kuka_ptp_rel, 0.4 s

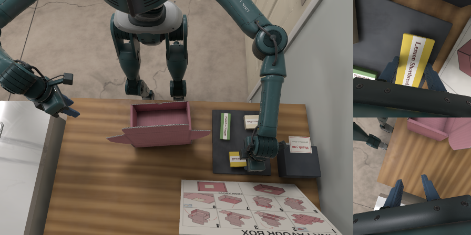R joints 81 46 -71 100 -86 95 -74, 468 -183 220, -2 19 -98, 80 59 10, 41. L joints 79 42 -100 47 -84 72 -81, 579 419 39, 1 0 -100, 100 7 1, 55. Torso joints 470. Base. Camera 724 186 920, -32 -4 -95, -5 100 -3

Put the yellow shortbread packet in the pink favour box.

R: PTP_REL {A1 0.04, A2 -0.08, A3 -0.01, A4 -0.03, A5 -0.01, A6 0.04, A7 0.06}
L: PTP_REL {A1 8.25, A2 10.12, A3 0.11, A4 20.12, A5 -2.53, A6 6.65, A7 7.75}
L: GRIP(52.5)
